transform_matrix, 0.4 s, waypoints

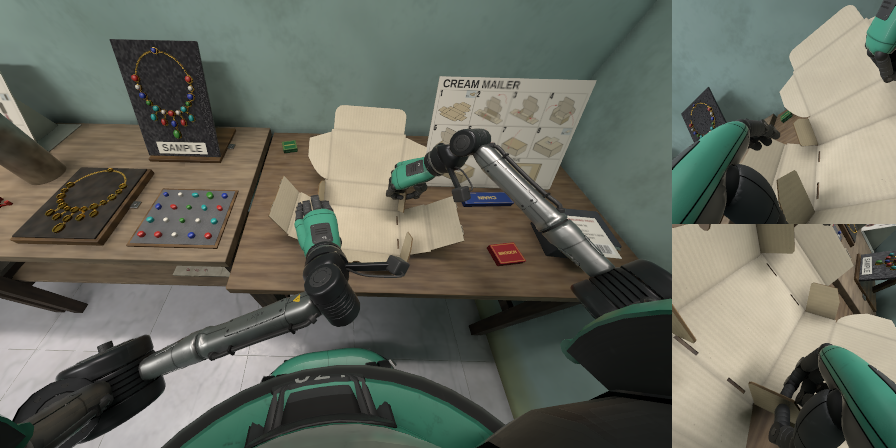R 515 -246 60, 20 -18 -96, 22 96 -14, 0, tips 18 34 106, 19 52 107, 6 43 74, -10 40 66, -21 39 60. L 391 -21 110, 43 3 -90, -90 -8 -43, 96, tips 15 20 119, 21 -113 120, 4 -114 121, -12 -114 117, -28 -112 97. Base. Head -7 49. Camera 122 -9 525, 57 -8 -82, -12 -99 1
right matrix: -0.955 0.225 0.195 0.515 0.190 0.965 -0.181 -0.246 -0.229 -0.136 -0.964 0.060; gripper: 0.000; thumb: 0.018 0.034 0.106; index: 0.019 0.052 0.107; middle: 0.006 0.043 0.074; ring: -0.010 0.040 0.066; little: -0.021 0.039 0.060
left matrix: 0.081 -0.900 0.429 0.391 -0.997 -0.076 0.030 -0.021 0.006 -0.430 -0.903 0.110; gripper: 0.096; thumb: 0.015 0.020 0.119; index: 0.021 -0.113 0.120; middle: 0.004 -0.114 0.121; ring: -0.012 -0.114 0.117; little: -0.028 -0.112 0.097
base: 0.000 0.000 0.000
head: -0.117 0.850

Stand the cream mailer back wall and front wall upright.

right matrix: -0.915 0.220 0.339 0.492 0.156 0.966 -0.208 -0.239 -0.373 -0.137 -0.918 0.048; thumb: 0.020 0.048 0.098; index: 0.022 0.038 0.098; middle: 0.006 0.044 0.069; ring: -0.010 0.040 0.061; little: -0.021 0.039 0.055
left matrix: 0.081 -0.899 0.429 0.390 -0.997 -0.076 0.030 -0.021 0.005 -0.430 -0.903 0.110; thumb: 0.015 0.019 0.119
head: -0.118 0.849
